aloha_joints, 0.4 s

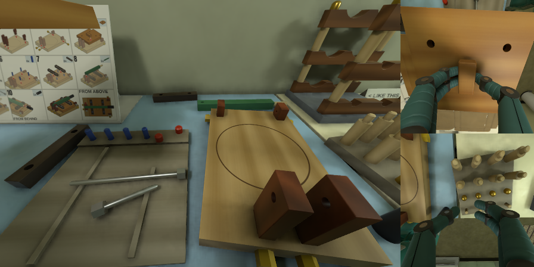R joints 80 105 -77 129 96 -72 130, 332 -371 162, 4 0 -100, 6 -100 0, 26, tips 0 -22 145, 12 21 147, -12 21 146. L joints 80 80 -44 121 106 -105 64, 365 266 281, 0 1 -100, -100 -2 0, 22, tips 0 19 145, 12 -20 146, -12 -20 146. Torso joints 479. Base. Head 0 40. Camera 194 0 242, 77 0 -64, 0 -100 0
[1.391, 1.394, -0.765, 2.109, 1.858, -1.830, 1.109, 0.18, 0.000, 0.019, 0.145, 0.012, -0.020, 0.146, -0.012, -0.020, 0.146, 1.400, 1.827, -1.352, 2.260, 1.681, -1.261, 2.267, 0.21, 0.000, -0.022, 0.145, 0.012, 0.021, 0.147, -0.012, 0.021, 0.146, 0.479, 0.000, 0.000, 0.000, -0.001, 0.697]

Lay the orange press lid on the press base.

[1.648, 1.080, -0.983, 2.053, 1.853, -1.778, 1.363, 0.06, 0.000, -0.023, 0.116, 0.012, 0.017, 0.126, -0.012, 0.017, 0.125, 1.397, 1.825, -1.355, 2.260, 1.679, -1.258, 2.267, 0.21, 0.000, -0.022, 0.145, 0.012, 0.020, 0.146, -0.012, 0.021, 0.146, 0.479, 0.000, 0.000, 0.000, 0.001, 0.697]
